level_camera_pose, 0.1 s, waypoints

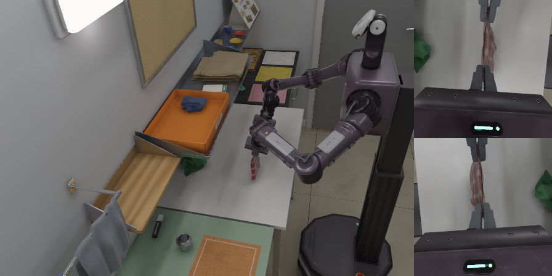R 170 1146 1502, -34 87 -36, -93 -25 27, 4. L 139 1147 1398, -9 87 48, 93 24 -27, 3. Base. Camera 1324, -5 59 80, 100 8 0
R542786626466587464407475527004 L535787600491587548593524473003 B500500500

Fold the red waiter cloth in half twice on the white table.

R543790625461585466409468526001 L535790599486586550591531473000 B501500500
